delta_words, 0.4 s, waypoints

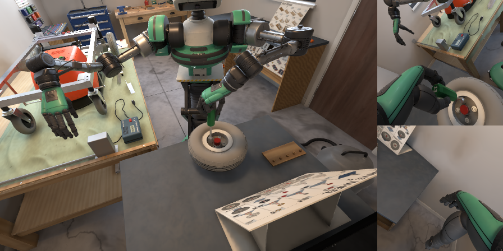R -448 409 471, 0 100 0, 39 0 -92, 95, tips 15 -8 124, 21 102 126, 4 102 125, -12 103 122, -27 100 104. L 56 431 523, -1 100 0, 99 1 -12, 27, tips 21 -26 125, 25 -68 126, 6 -67 125, -10 -42 56, -22 -42 51. Base. Camera 690, -5 69 73, 100 7 0

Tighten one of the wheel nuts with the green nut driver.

R right 0 tipaway 0 open 1t500499500i500501499m500500500l500501499 L up 1 tipaway 0 open 12t496506500i499494500m500493500r500501506l500502505 B500500500
